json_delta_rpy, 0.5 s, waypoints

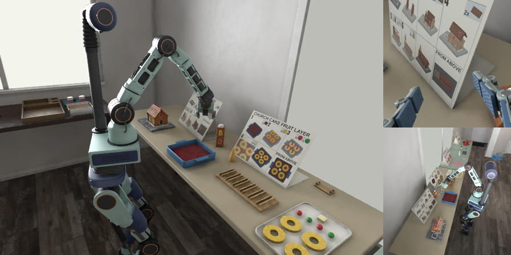R 550 276 201, 27 69 -67, 93 -37 0, 80. Base. Camera 42 -1112 731, 27 88 -38, 96 -27 3

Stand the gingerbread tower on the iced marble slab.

{"arm": {"position": {"x": 70.8, "y": -118.0, "z": -12.9}, "rotation": {"roll": 0.4, "pitch": -0.3, "yaw": -0.8}}, "base": {"forward": 0.1, "left": -0.1, "turn_left": 0.0}}
